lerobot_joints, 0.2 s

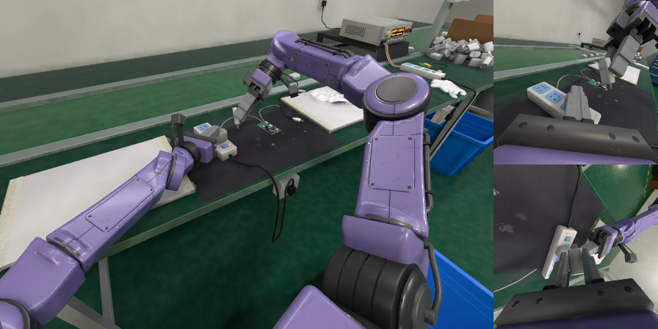R joints 149 58 19 62 24 -114 -1, 520 -444 117, 11 70 -70, -47 66 58, 27. L joints 94 -23 77 45 77 -2 28, 560 -380 75, 38 -92 -11, -92 -38 0, 0. Torso joints 460. Camera 108 -59 433, 53 -53 -67, -71 -71 0
{"right_j1.pos": 148.8, "right_j2.pos": 57.7, "right_j3.pos": 19.2, "right_j4.pos": 62.1, "right_j5.pos": 24.1, "right_j6.pos": -114.0, "right_j7.pos": -0.6, "right_grip.pos": 29, "left_j1.pos": 94.0, "left_j2.pos": -23.3, "left_j3.pos": 76.8, "left_j4.pos": 45.0, "left_j5.pos": 76.5, "left_j6.pos": -1.8, "left_j7.pos": 27.6, "left_grip.pos": 0, "t1.pos": 459.8}

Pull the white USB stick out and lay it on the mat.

{"right_j1.pos": 158.5, "right_j2.pos": 58.4, "right_j3.pos": 6.4, "right_j4.pos": 67.1, "right_j5.pos": 26.4, "right_j6.pos": -113.9, "right_j7.pos": 28.7, "right_grip.pos": 0, "left_j1.pos": 95.6, "left_j2.pos": -24.1, "left_j3.pos": 73.5, "left_j4.pos": 44.4, "left_j5.pos": 77.8, "left_j6.pos": -2.8, "left_j7.pos": 30.8, "left_grip.pos": 0, "t1.pos": 459.5}
